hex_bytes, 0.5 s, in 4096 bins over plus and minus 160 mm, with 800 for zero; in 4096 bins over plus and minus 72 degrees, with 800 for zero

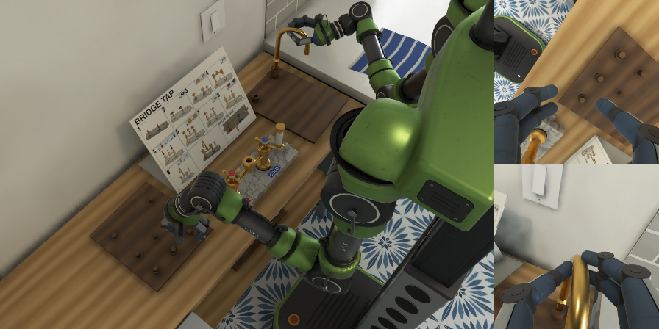R 154 1006 1248, -87 25 42, 33 -34 88, 5, tips 0 -11 144, 12 14 146, -12 10 145. L -163 1088 518, 0 100 0, -100 0 9, 46, tips 0 32 145, 12 -31 147, -12 -30 146. Base. Camera 1262, 0 83 56, 100 0 0

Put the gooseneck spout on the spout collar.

B0B44A7697CA7EC819FFF8008008008008008008007FF80C7FF7FF7FF800800800A2D800800800800800800800800800800800800
